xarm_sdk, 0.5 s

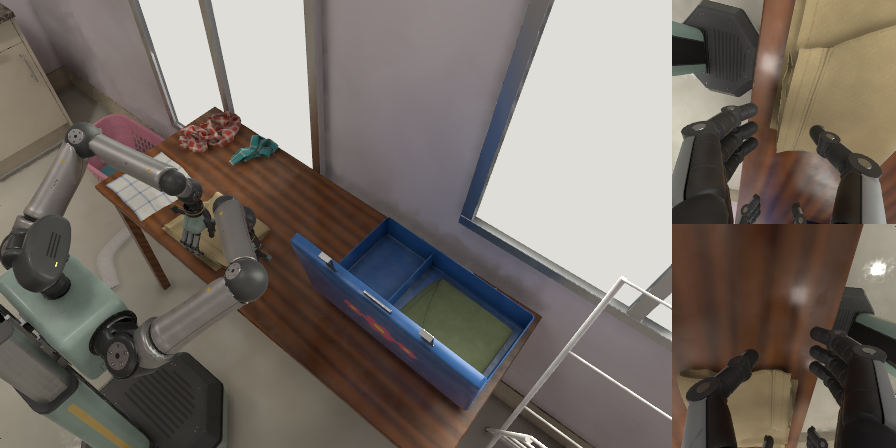R 492 -175 89, -9 0 -100, -98 -15 9, 59, tips 0 -39 145, 23 38 147, 0 38 147, -23 38 147. L 468 8 95, -8 -4 -100, 99 14 -8, 60, tips 0 39 145, 23 -38 147, 0 -38 147, -23 -38 147. Base. Camera 6 -921 1452, 47 37 -80, 62 -78 0
right.set_servo_cartesian([492.4, -174.6, 88.9, 175.1, 1.0, -81.4])
right.set_gripper_position(398)
right.move_thumb(0.0, -39.0, 144.8)
right.move_index(23.0, 38.0, 146.6)
right.move_middle(0.0, 37.7, 146.5)
right.move_ring(-23.0, 37.6, 146.8)
left.set_servo_cartesian([468.0, 8.5, 94.7, -175.3, 1.5, 98.2])
left.set_gripper_position(402)
left.move_thumb(0.0, 39.4, 145.0)
left.move_index(23.0, -37.7, 146.5)
left.move_middle(0.0, -37.9, 146.6)
left.move_ring(-23.0, -38.5, 146.8)
base.move(0.0, 0.0, 0.0)

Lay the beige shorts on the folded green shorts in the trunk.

right.set_servo_cartesian([497.4, -180.7, 89.0, 175.7, 0.7, -81.2])
right.set_gripper_position(406)
right.move_thumb(0.0, -39.5, 144.8)
right.move_index(23.0, 38.1, 147.4)
right.move_middle(0.0, 38.0, 146.5)
right.move_ring(-23.0, 37.8, 146.7)
left.set_servo_cartesian([472.5, 4.1, 94.8, -175.8, 1.6, 98.5])
left.set_gripper_position(398)
left.move_thumb(0.0, 38.5, 145.0)
left.move_index(23.0, -37.4, 146.5)
left.move_middle(0.0, -37.6, 146.5)
left.move_ring(-23.0, -38.6, 146.8)
